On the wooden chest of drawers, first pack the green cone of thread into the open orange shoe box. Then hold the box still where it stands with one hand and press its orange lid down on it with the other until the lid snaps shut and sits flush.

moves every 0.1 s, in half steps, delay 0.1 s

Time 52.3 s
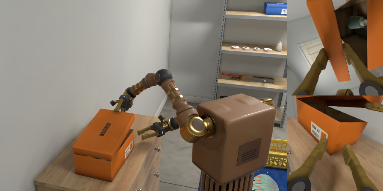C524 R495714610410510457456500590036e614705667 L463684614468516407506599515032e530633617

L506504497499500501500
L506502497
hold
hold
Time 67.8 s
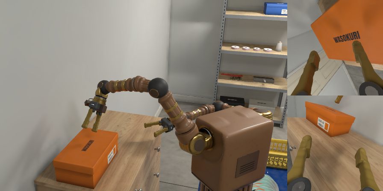C524 R507711619410509456456500590100e624706680 L433680571469578446538562569087e519624561

L520428520
L516448515
L511468508
hold
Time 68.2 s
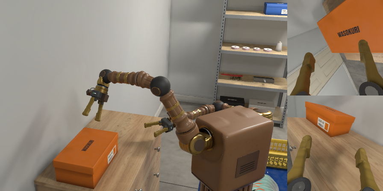C524 R507711619410509456456500590100e624706680 L435669575469578446538562569100e522623563

hold
hold
L507500499
hold
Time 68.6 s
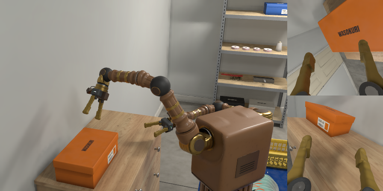C524 R507711619410509456456500590100e624706680 L435667575469578446538562569100e522623563

hold
hold
hold
hold
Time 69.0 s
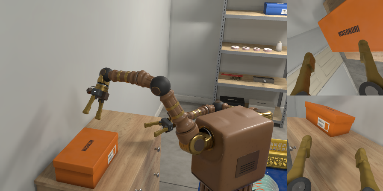C524 R507711619410509456456500590100e624706680 L435667575469578446538562569100e522623563

hold
